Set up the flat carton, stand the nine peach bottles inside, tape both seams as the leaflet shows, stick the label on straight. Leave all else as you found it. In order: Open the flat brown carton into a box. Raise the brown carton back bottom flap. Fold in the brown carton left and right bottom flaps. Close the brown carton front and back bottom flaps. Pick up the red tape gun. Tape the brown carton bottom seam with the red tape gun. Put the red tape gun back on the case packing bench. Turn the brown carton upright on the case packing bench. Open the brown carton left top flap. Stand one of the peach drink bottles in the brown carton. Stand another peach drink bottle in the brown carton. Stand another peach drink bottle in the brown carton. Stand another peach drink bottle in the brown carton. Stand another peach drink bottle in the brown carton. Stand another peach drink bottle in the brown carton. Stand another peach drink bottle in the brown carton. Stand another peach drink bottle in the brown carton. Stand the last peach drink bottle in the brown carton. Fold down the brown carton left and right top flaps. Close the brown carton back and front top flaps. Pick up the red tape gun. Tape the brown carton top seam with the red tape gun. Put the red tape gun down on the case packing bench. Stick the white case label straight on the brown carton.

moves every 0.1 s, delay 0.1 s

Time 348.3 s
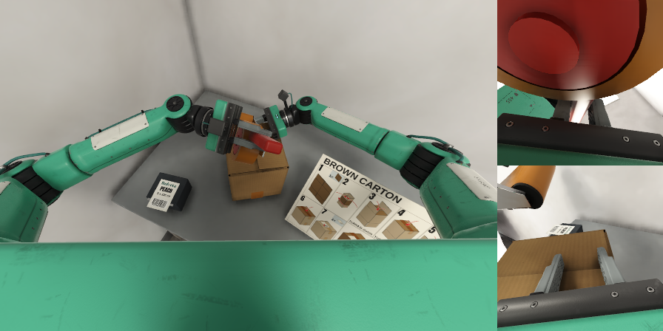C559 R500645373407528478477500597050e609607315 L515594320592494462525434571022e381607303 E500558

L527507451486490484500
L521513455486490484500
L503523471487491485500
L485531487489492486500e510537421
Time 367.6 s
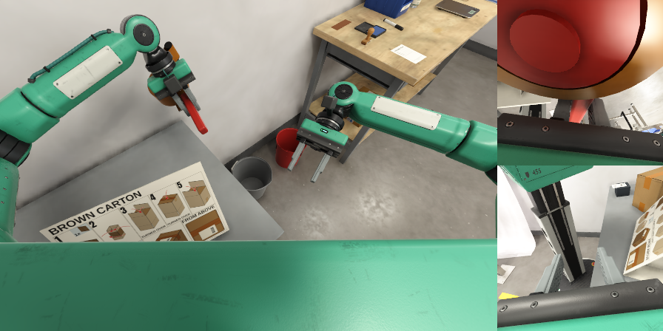C559 R533615314451535420415500552050e635587302 L461616368536592484586474543022e376583313 E500558

L456530489501515507500
L447536487500517508500
L448534487500517508500
L449534487499517508500
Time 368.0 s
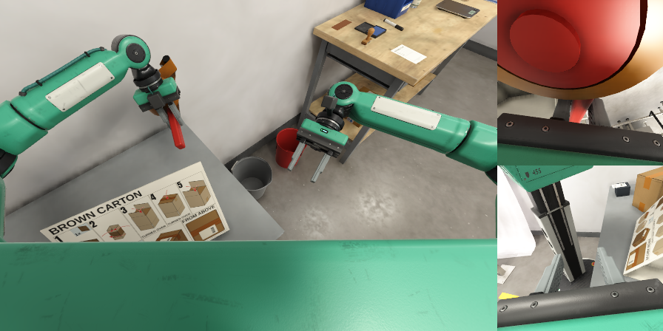C559 R534615314451536420415500552050e636587303 L443629364524594477595482524022e371585307 E500558

L449534487499517508500
L449534487499517508500e489500487
L449534488498517507500e491499489
L449533488497517507500e493502490
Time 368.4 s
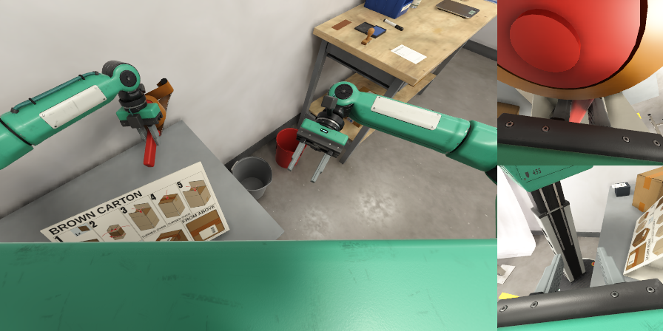C559 R534615314451536420415500552050e636587303 L423643359509595470600491501022e364586299 E500558

L449533488497517506500e494503491
L450533488497517506500e495503492
L451533488496517506500e497503494
L450533487495516505500e498505495
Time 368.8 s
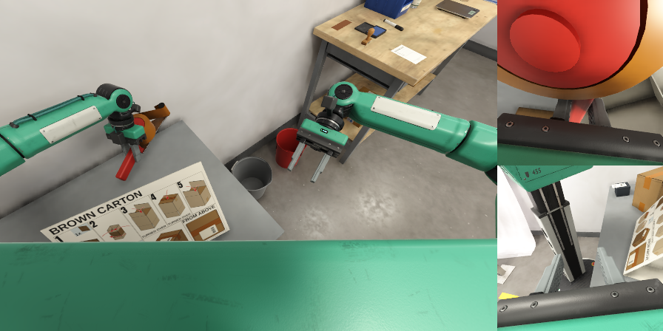C559 R534615314451536420415500552050e636587303 L398661353490592462596499472022e361587294 E500558

L450533488495516505500e499506496
L450533488494517505500e501506498
L454533489494515504500
L473537493497509502500
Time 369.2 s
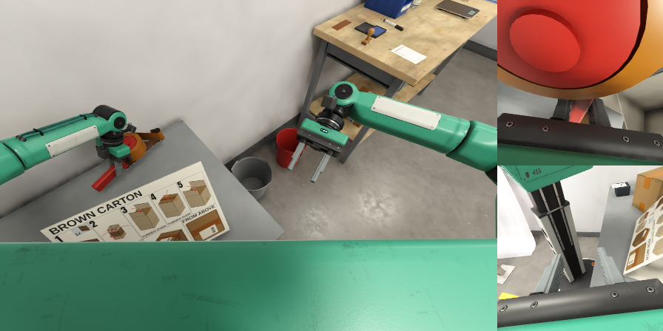C559 R534615314451536420415500552050e636587303 L378674349475587457587501451022e361589292 E500558

L493540498
L502533501
L503523501
L503515500
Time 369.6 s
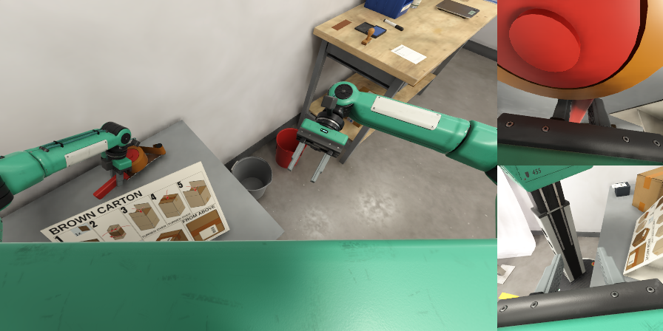C559 R534615314451536420415501552050e636587303 L370692347470584455583500444022e366596294 E500558

L502510499
L502506500
L501502499
hold
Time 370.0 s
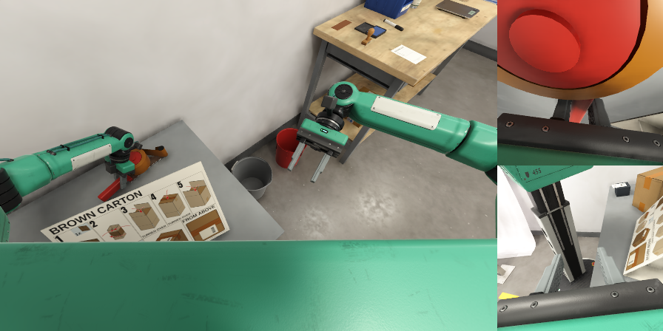C559 R534615314451536420415500552050e636587303 L370697348470585457583501444022e368599295 E500558

hold
hold
hold
R501499499
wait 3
L500500499499500500534
hold
hold
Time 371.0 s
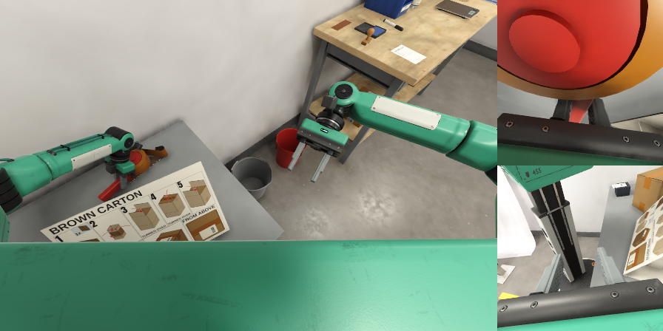C559 R534615314451536420415500552050e636587303 L370697348471585457583501445022e368599295 E500558

hold
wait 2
R501500499
hold
L500493499
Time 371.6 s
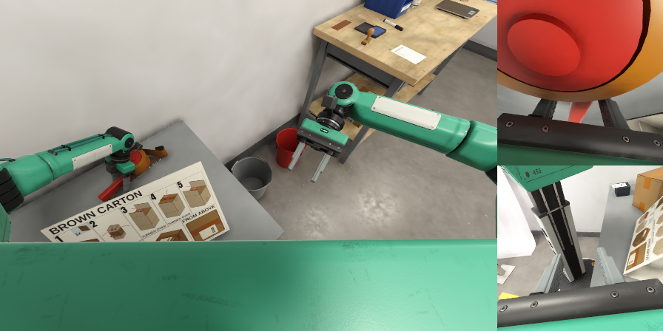C559 R534615314451536420415500552050e636587303 L370697347470585456583500445056e368600295 E500558

L500483499
L500472499
L501461499e487480496
L500465499e490482498
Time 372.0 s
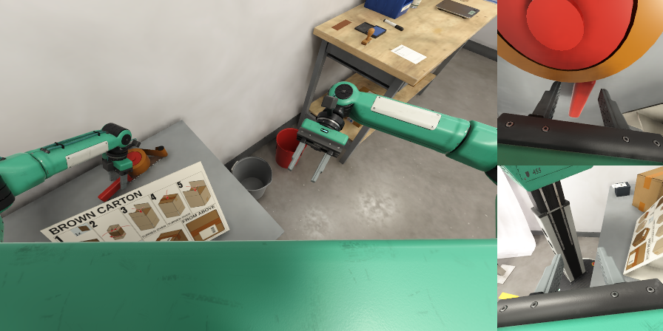C559 R534615314451536420415500552050e636587303 L370692347470585456583500444056e365596294 E500558

L500483499
hold
hold
L500499499
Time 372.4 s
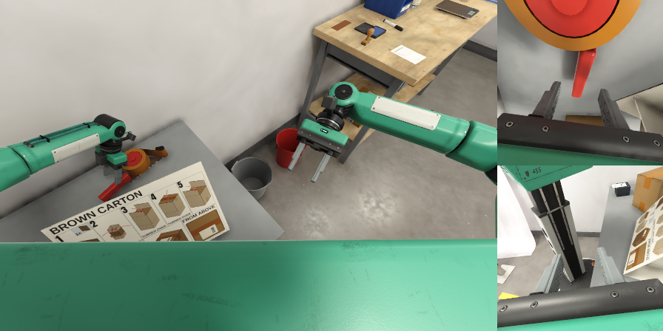C559 R534615314451536420415500552050e636587303 L370682348471585456583500445056e362591293 E500558

hold
hold
L500499498
hold
hold
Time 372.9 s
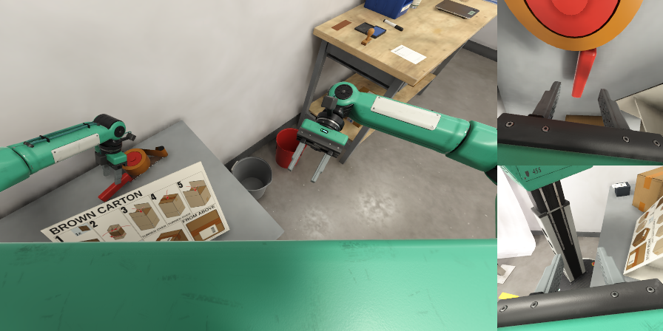C559 R534615314451536420415500552050e636587303 L370682347471585456583500445056e362591293 E500558

hold
R500500523505506489460 L511477499509495499474
R499500548509512478460 L522455499518489497500
R499499557511515475460e486472525 L524447499521487496500
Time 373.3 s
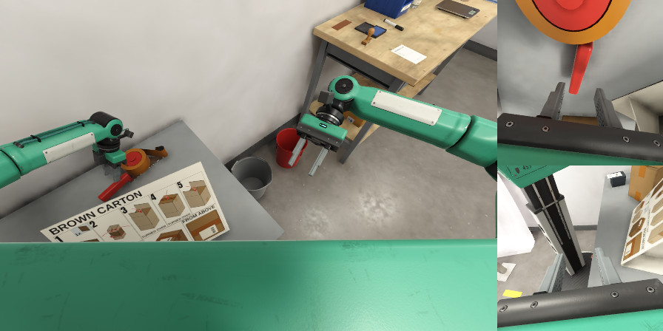C559 R534616321451545425419507558034e635586304 L373676347474589463586504449033e359589290 E500558

R499501557512517475477 L524448499520486495500
R500500559512519476500 L525447500520485494500
R501500559512520478500e483476520 L526447500520485493500
R501499559513521479500e482475519 L526447500519485492500
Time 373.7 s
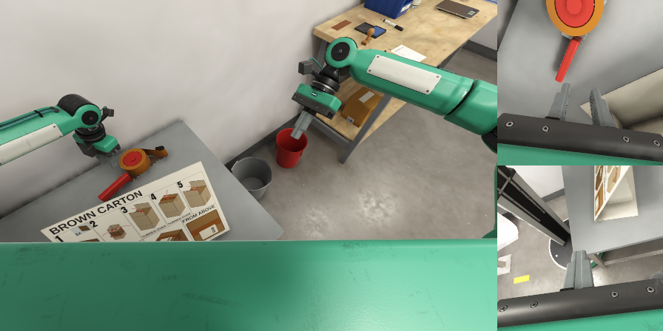C559 R533616347456573447443522579000e629574314 L384653347486598488595510471030e349579276 E500558

R501499558514522480500e480475519 L526447500518485491500
R501498559515523482500e479477518 L526446500518485489500
R501498560515524484500e480480515 L524450499516487489500
R502497560516525486500e477481516 L515468499510492493500
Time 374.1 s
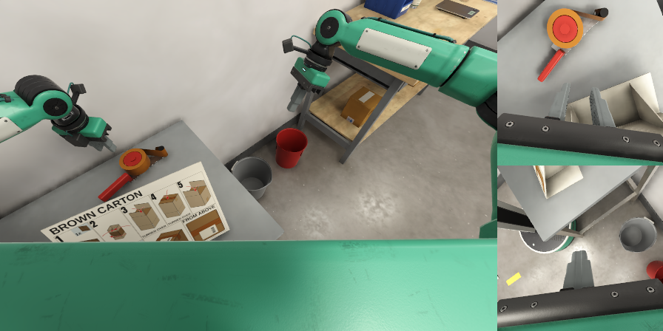C559 R534616370466590473473518595000e621564322 L394634348498599511600503493030e343569264 E500558

R502497555516523488500
R501498534510515493500 L501498500
R501499512
hold
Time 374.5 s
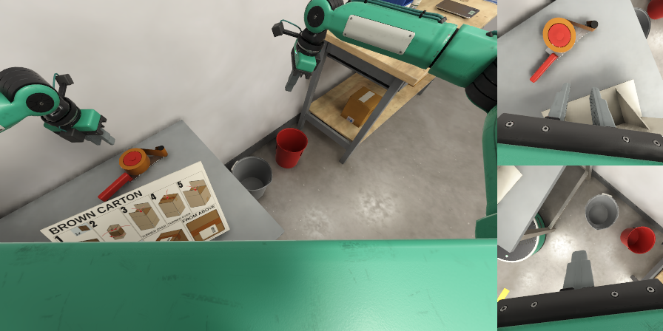C559 R534615392479598500507501600000e614557327 L398625348503598520600497500030e342567261 E500558

hold
hold
hold
L501500500
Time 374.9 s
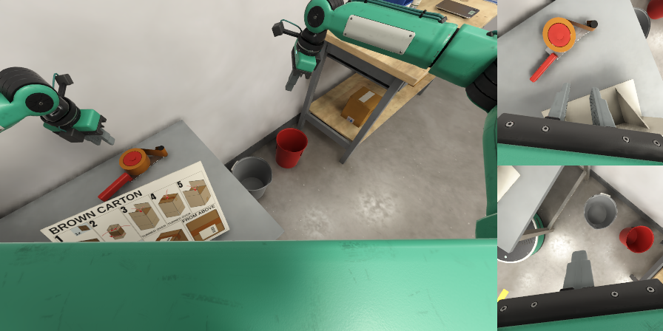C559 R534615393479598501507500600000e613557327 L398625348503598520600497500030e342567261 E500558

hold
hold
L501499499
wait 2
B500500501
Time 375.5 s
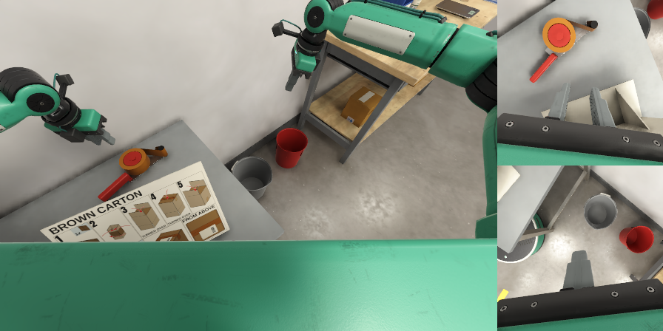C559 R534615393479598501507500600000e613557327 L398626348503598520600497500030e342567261 E500558

B500501507
B499501515
B498502522
B498503529
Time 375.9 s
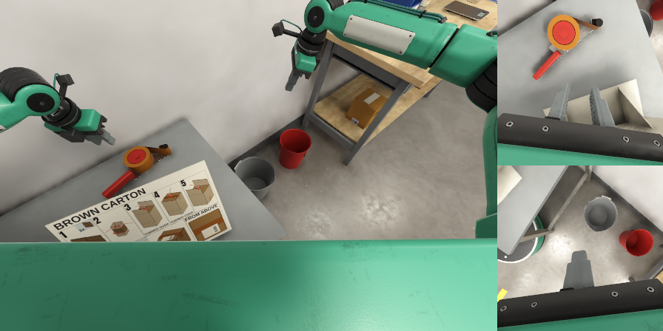C559 R534615392479598501507500600000e614557326 L398626348503598520600497500030e342567262 E500558

B498504536
B497504543
B497505550
B497506556
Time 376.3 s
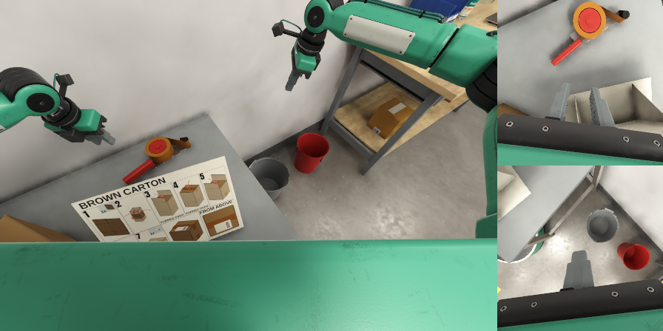C559 R534615393479598501507500600000e615557325 L398626348503598520600497500030e343567264 E500558

B496506562
B495506566
B495507570
B495508574
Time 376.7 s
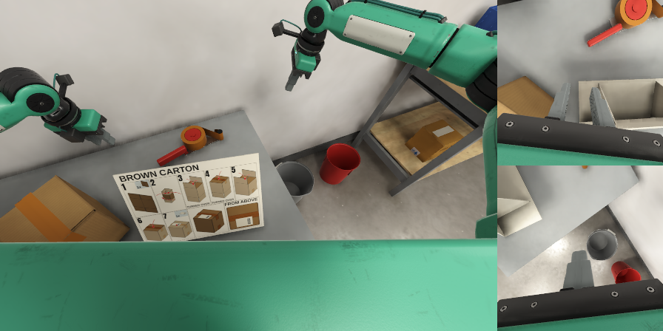C559 R534615392479598501507500600000e613557327 L398626348503598520600497500030e342567261 E500558

B495507577
B495507580
B495508581
B494508582
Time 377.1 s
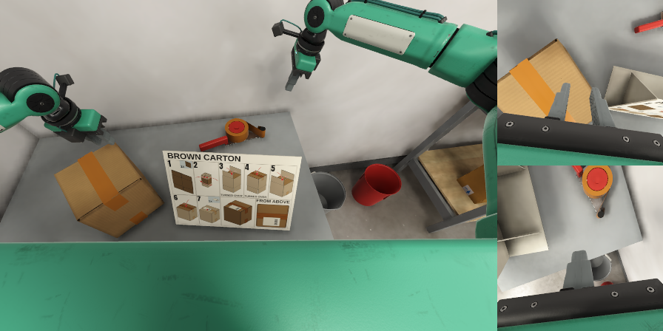C559 R534615392479598501507500600000e617557323 L398626348503598520600497500030e344567266 E500558

B494508582
B494508582
B495508581
B495508578
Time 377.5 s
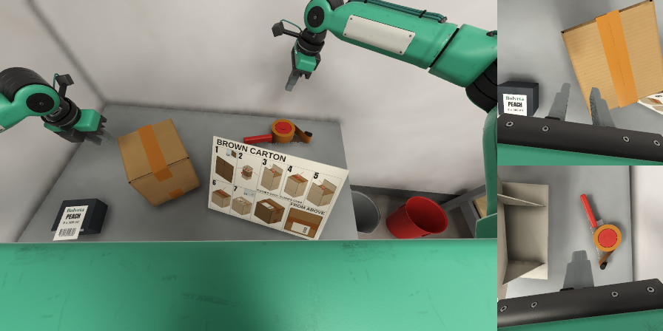C559 R534615392479598501506500600000e617557324 L398626348503598520600497500030e344567266 E500558

B495507576
B495507572
R502499498501500500500 B496507568
B496506563
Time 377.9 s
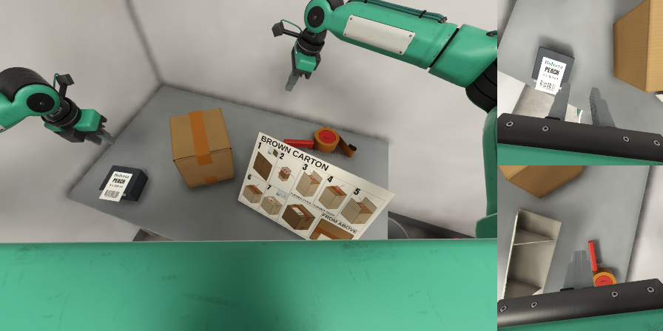C559 R534615392479598501507500600000e617557324 L398626348503598520600497500030e344567265 E500558

R501499499 B496505558
B496505553
B497505546
B498504539
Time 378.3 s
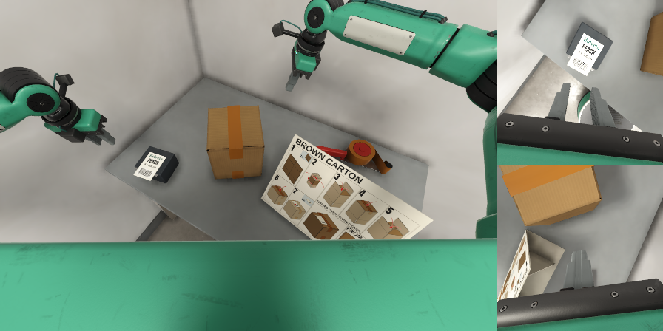C559 R534615393479598502506500600000e616557325 L398626348503598520600497500030e343567264 E500558

B498503532
B498502525
B499502518
B500501510
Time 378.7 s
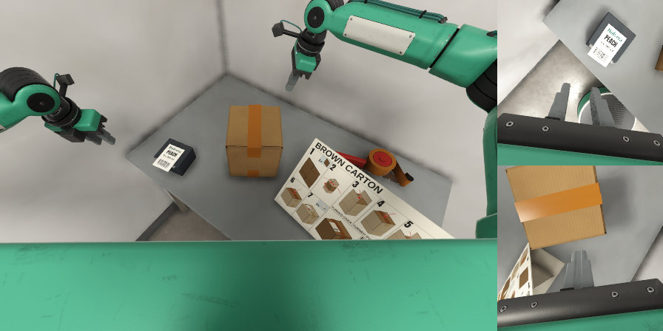C559 R534615393479598502507500600000e615557326 L398626348503598520600497500030e343567262 E500558

hold
hold
hold
hold
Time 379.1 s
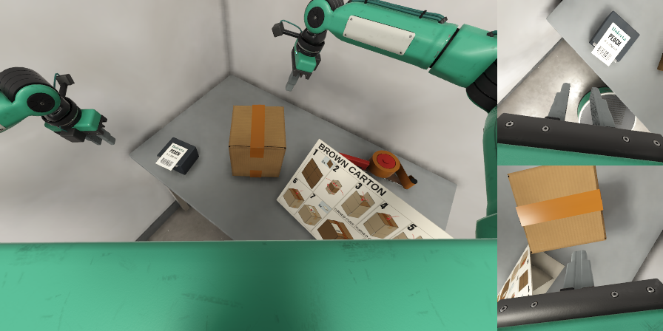C559 R534615393479598502507500600000e614557327 L398626348503598520600497500030e342567261 E500558

hold
hold
hold
hold
E514495
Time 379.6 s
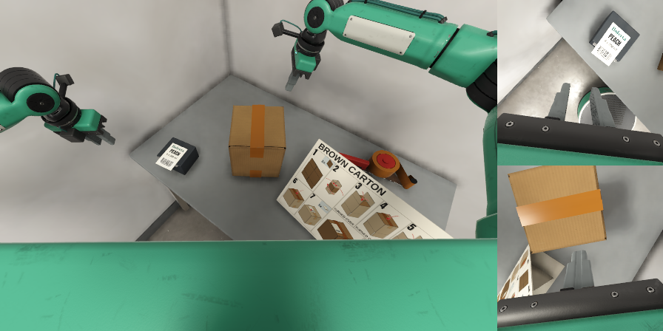C559 R534615393479598502507500600000e613557327 L398626348503598520600497500030e342567261 E500558

E541487
E571478
E589472
E587473
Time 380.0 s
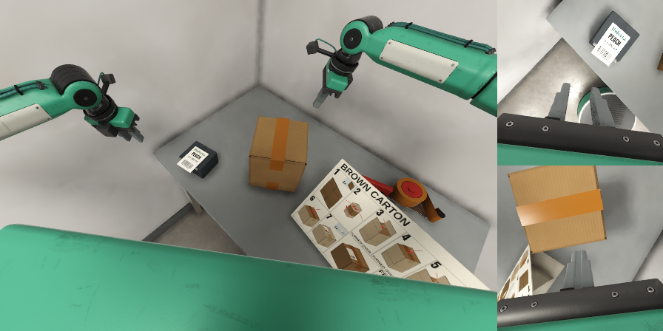C555 R563616383480598506525500597000e629558303 L421626365507598519598497481030e350568290 E511555

E562481
hold
hold
hold
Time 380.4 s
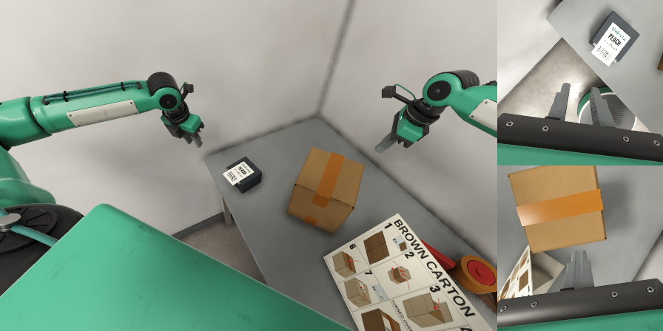C550 R599617361482598511550500587000e642559267 L457628380512598516590497456030e369569327 E525550

hold
hold
hold
R501499495 L504504497504513500500
R501500492500501500500 L507509496509527499500
